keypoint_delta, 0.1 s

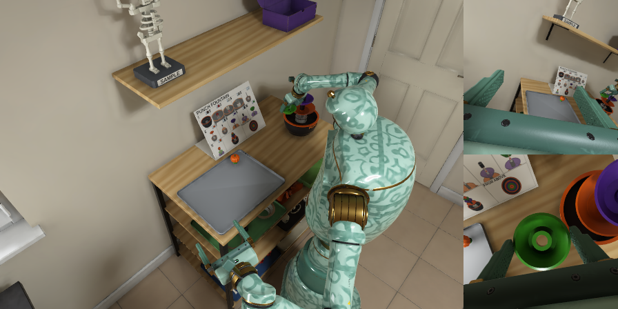R 259 1036 1415, -24 91 33, 83 2 56, 86. L -73 790 486, -49 7 87, 86 -16 49, 110. Base. Camera 1289, -3 70 72, 100 4 0

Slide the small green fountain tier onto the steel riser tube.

R523471533511500527521498492 L500500500
